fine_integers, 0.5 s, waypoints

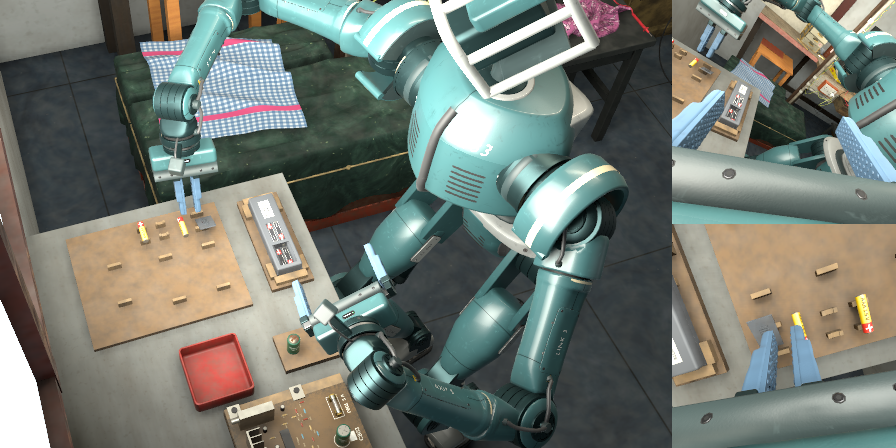R 448 -275 64, 11 30 -95, 94 -34 0, 15. L 393 77 247, -35 -92 -20, -88 25 40, 110. Base. Camera 886 637 1358, -39 -45 -80, -81 58 7
44840,-27487,6377,-23935,-16874,-4019,1482,39340,7747,24693,13156,-12350,5654,11000,0,0,0

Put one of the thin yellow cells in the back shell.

45969,-28619,5141,-24117,-16783,-4005,1482,39341,7755,24689,13152,-12350,5653,11000,6,-1,0
